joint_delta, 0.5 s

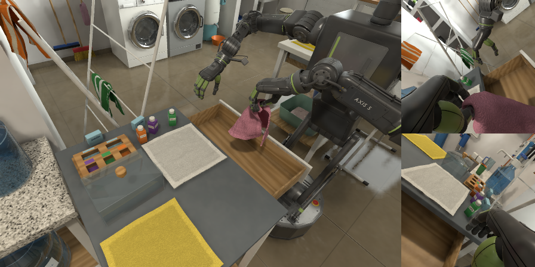R joints -34 76 22 125 48 -45 38, 415 -375 936, 17 5 -98, 98 5 17, 67, tips 15 6 124, 21 87 125, 4 88 126, -12 88 121, -27 88 110. L joints 81 22 -73 102 80 -58 -1, 447 -87 1062, 12 -14 -98, -19 97 -16, 0, tips 22 -52 117, 21 -68 124, 5 -47 126, -13 -51 121, -28 -53 109. Torso joints 448. Base. Camera 982 231 1495, -48 -53 -70, -78 62 6

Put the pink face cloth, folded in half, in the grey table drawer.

R500500500500500500500501t500500500i500500500m500500500l499501499 L500501500502499500502500t497486492i499514496m500510493r500500500l500499500 B500500500
